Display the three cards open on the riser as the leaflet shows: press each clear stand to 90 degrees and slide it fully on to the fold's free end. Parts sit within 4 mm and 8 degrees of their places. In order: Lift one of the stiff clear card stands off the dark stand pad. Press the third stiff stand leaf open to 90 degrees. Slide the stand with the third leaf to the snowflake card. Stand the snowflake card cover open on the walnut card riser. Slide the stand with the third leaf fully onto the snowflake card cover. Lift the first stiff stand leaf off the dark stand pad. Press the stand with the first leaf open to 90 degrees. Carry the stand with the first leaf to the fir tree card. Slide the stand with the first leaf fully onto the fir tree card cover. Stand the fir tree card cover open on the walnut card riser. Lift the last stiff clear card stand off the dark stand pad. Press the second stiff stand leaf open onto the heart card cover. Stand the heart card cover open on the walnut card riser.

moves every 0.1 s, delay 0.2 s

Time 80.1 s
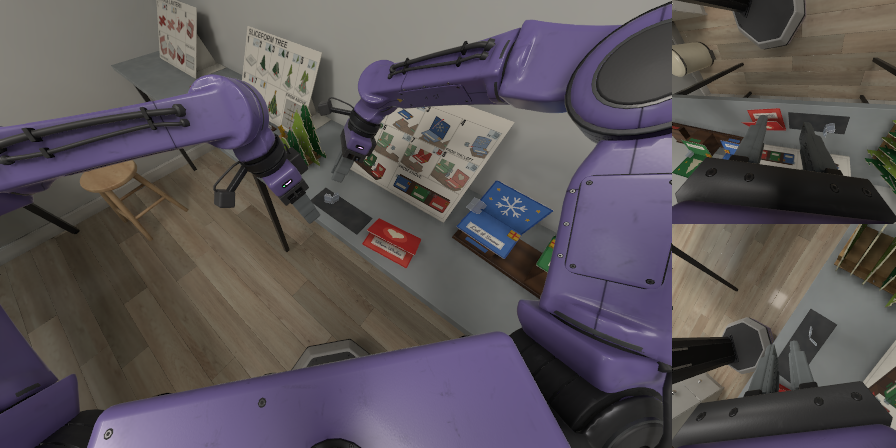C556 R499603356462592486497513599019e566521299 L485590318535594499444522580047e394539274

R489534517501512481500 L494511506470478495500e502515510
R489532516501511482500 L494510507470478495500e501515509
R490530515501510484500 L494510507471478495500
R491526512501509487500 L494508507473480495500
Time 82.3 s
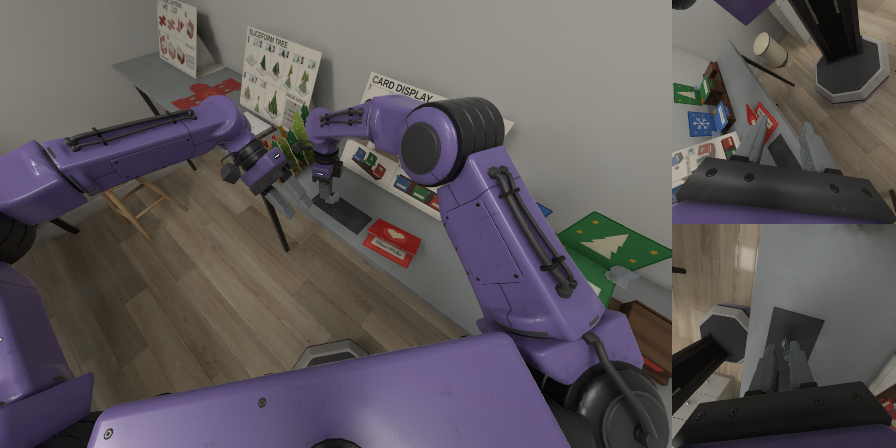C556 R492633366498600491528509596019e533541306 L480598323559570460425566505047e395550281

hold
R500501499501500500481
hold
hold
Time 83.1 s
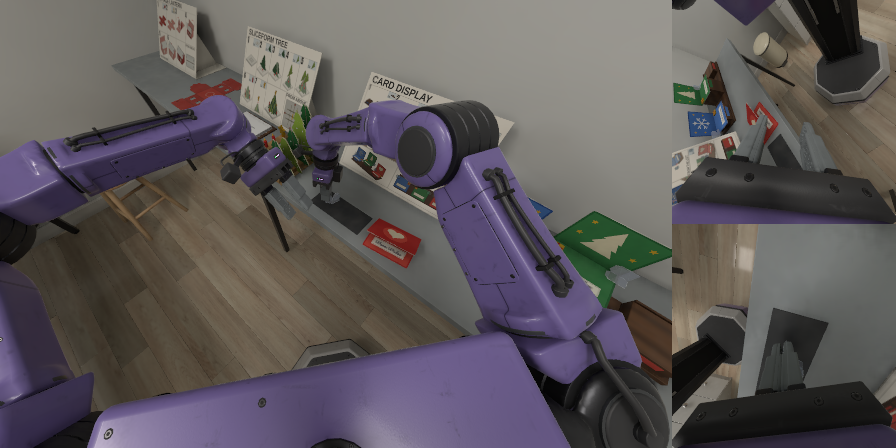C556 R492636366498600492528508596003e532542307 L480598324559570460425566505047e395550281

R501473500 L501500504488491498500
R502462498503495504500e515472491 L502501507481486497500
R505462495507489508500 L502501509476482496500
R507469492511481513500 L503501510473480495500
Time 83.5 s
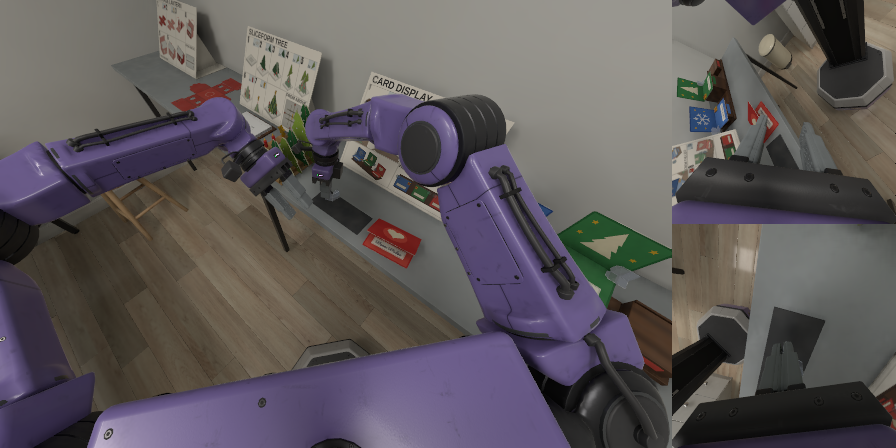C556 R492631366497600493528508596003e532540306 L480598324562566458426567495047e395550281

R509478490514477516500 L504501511472479495500
R510485489516474517500 L504500512472479495500e496518502
R509487488517473518500 L503501513472479495500
R510488487517472519500 L503501514472479494500
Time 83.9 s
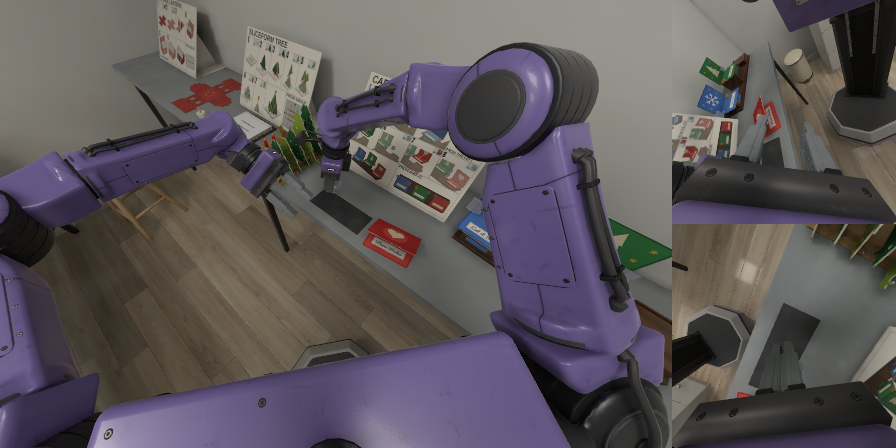C556 R494621363484599503507498600003e542527302 L481598328575550456434564460047e396554283

R509488486517472519500 L502501514472478494500
R510488486517472519500 L502501514471478495500
R510487486517472519500e578519499 L502502514471479495500
R509487485517472519500e580530499 L502502515472479495500
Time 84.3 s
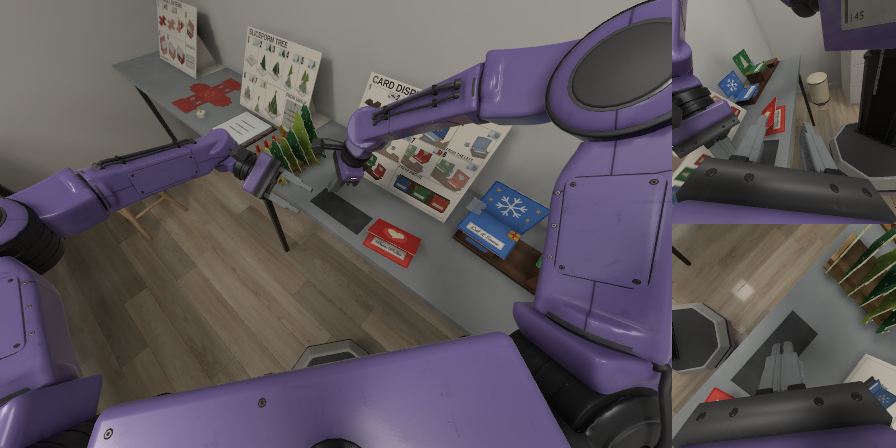C556 R497618359461591514479477595003e561521299 L482598332587532462451549428047e394560283

R510487485517472519500 L502503516472479494500
R510487484517473519500 L501502516472479495500
R511486484517472519500 L501502516472479495500
R511486483517472519500 L501502516472479495500
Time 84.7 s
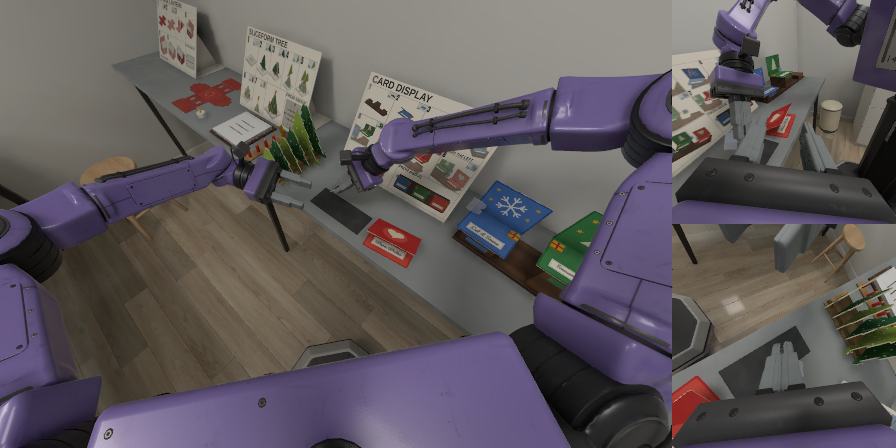C556 R500613354438578514459453578003e586528298 L483599337596516477473524407047e391563281

R512486483517472519500 L503503516472479495500
R513487483517473520500 L508504515475481495500
R513487483516473519500 L514504513480484496500
R513488484515475518500 L522503510486489497500
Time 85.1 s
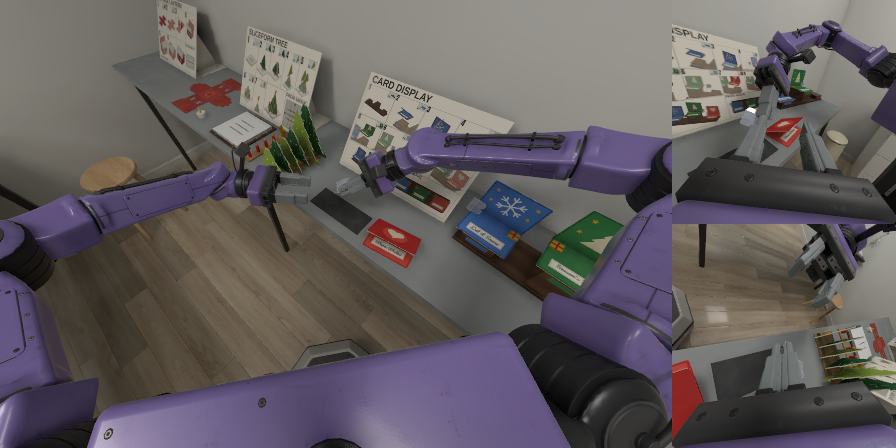C556 R504609349421561505450430552003e606546295 L484600342600506496497493400047e388565278

R511489485514477516500 L528502507
R509491487512481514500 L529501504
R507492490509485511500 L526501503499499500500
R505495493505490507500 L517500501
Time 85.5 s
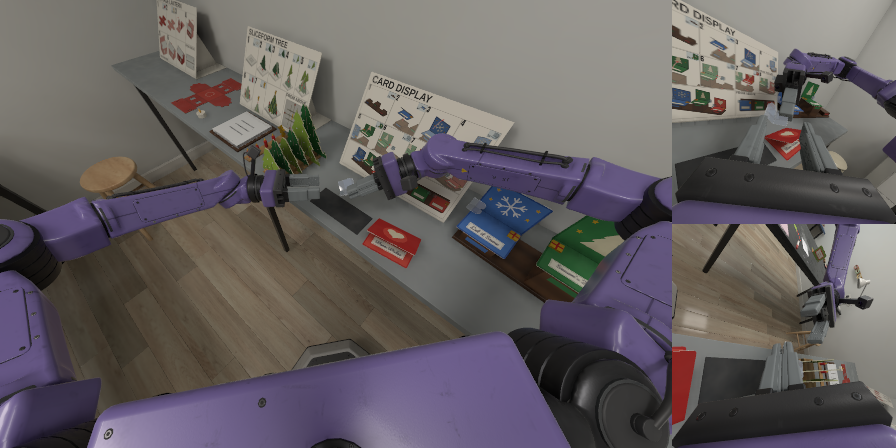C556 R508605344411544491455414525003e614559292 L491601346600504507508477403047e388566279

hold
R500499498501498501500 L502500500
hold
hold
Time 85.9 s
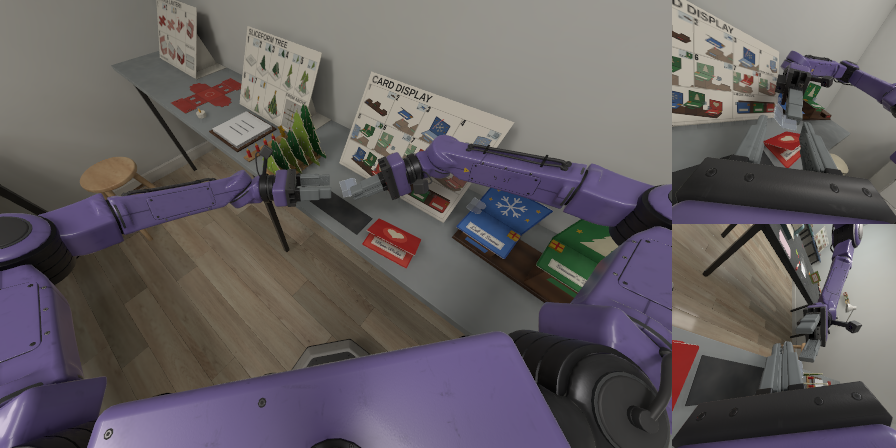C556 R510603342409538483460410515003e615563291 L496601346600504508509477403047e392567282

hold
L506500501
L512500501
L516500501501500500500
L516500501
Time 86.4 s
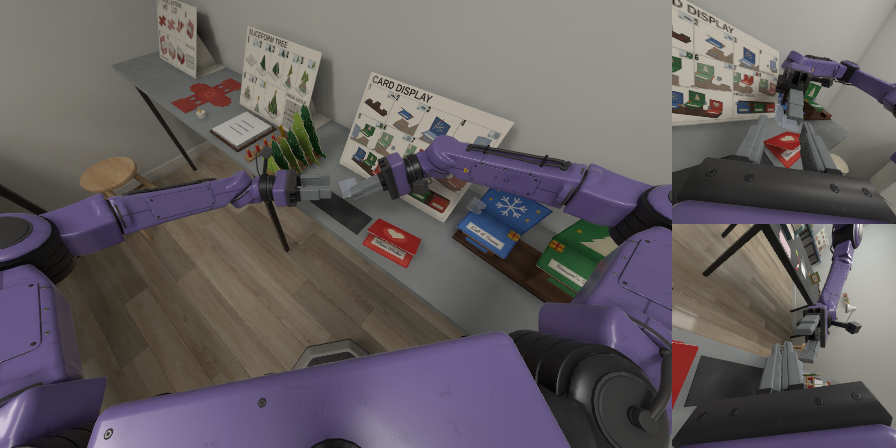C556 R509603341409538483460410514003e615563291 L497601346600504508509477403047e392567282

L514500501
R500500500 L512500501
L509500501
hold
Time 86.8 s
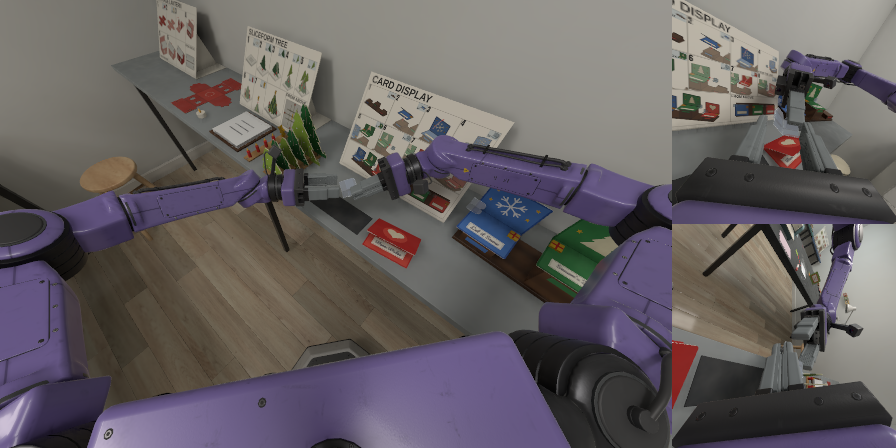C556 R509603341409538483460410514003e615563291 L502601347600504508509478403047e395567284

hold
L500500499500500500460
L500500499500500500460
L500500499500500500468
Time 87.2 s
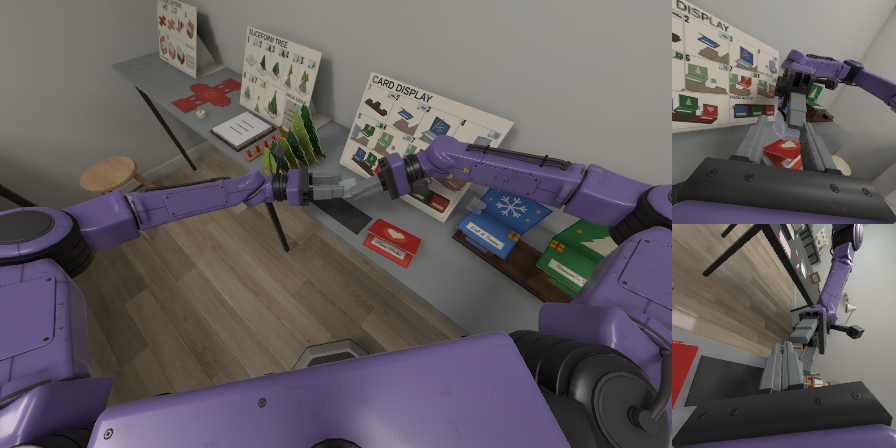C556 R509603341409538483460410514003e615563291 L504601347600504508509478403047e396568285

hold
hold
hold
R500500500500500500516
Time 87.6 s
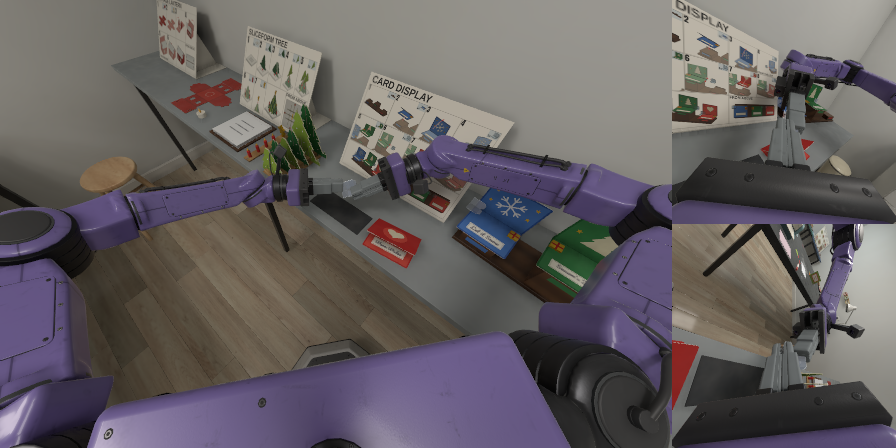C556 R510603342409538484460410515003e615563291 L504601347600504508509478403000e396568285

hold
R500500500
hold
R506497501
R518492503
R526491502503498496539
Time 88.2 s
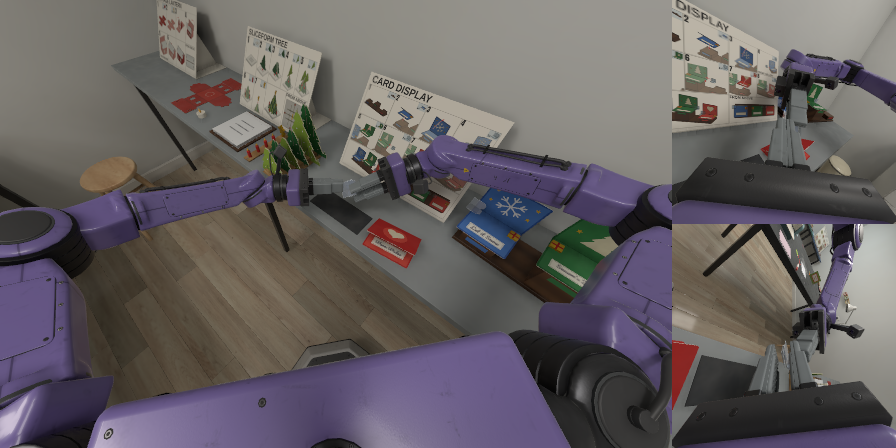C556 R510603342409538484460410515019e615563291 L504601347600504508509478403000e396568285

R527495498507495488500
R520502492512491480500
R511508488516489474500
R504512485518488471500e493480503 L499499501
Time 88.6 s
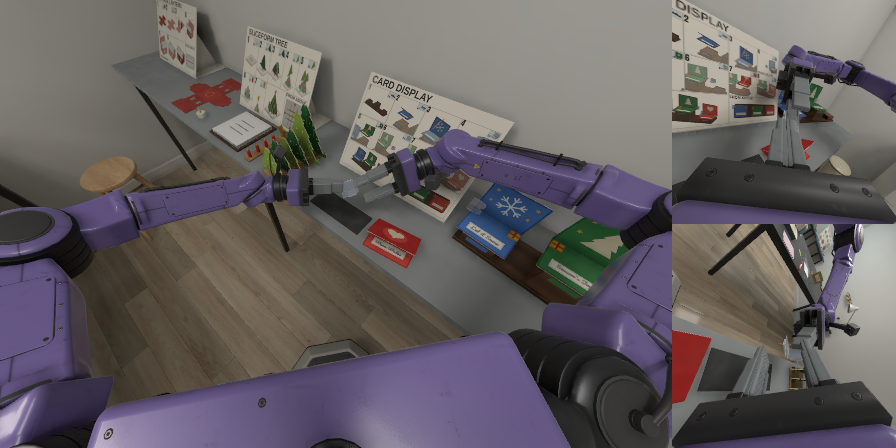C556 R516601342411542483456411512058e618562288 L504601347600504508509478403000e396568285

R502514485518488470500 L500498503500499501500
R502514485518487470500 L501497505501498503500
R503513486518487470500 L502496507502498504500
R503512486519487469500 L502495509503497505500
